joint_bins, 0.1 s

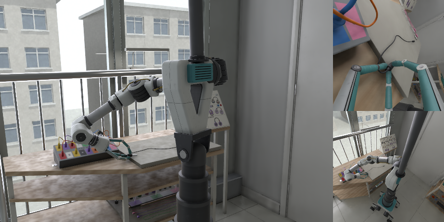R joints 81 -14 -128 43 -88 113 43, 468 -51 29, -23 -80 -55, -91 -3 41, 11, tips 0 -9 199, 16 8 200, -8 5 199. Torso joints 344. Base. Camera -628 870 533, 65 -74 -18, -75 -66 -1

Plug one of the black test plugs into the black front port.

136 134 134 141 130 124 138 1 128 126 128 131 129 129 126 129 129 128 128 128 128
